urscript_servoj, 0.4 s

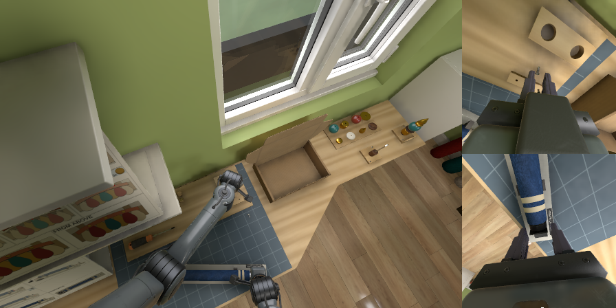R joints -39 17 -47 105 38 -60 102, 54 -95 69, 1 1 -100, 100 1 1, 46. L joints 8 -9 -32 60 11 -71 65, 394 -1 45, 0 0 -100, 68 -73 0, 19. Torso joints 720. Base. Head 0 69. Camera 216 0 987, 36 0 -93, 0 -100 0
servoj([-0.6755, 0.2940, -0.8245, 1.8285, 0.6630, -1.0529, 1.7814]) # right
rq_move(130) # right
servoj([0.1417, -0.1641, -0.5600, 1.0412, 0.1988, -1.2457, 1.1378]) # left
rq_move(203) # left
set_torso([0.720])
set_base([0.000, 0.000, 0.0000])
set_head([0.0008, 1.2003])

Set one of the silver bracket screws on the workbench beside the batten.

servoj([0.1459, -0.1622, -0.5606, 1.0075, 0.1709, -1.2149, 1.1132]) # left
set_head([-0.0011, 1.1994])
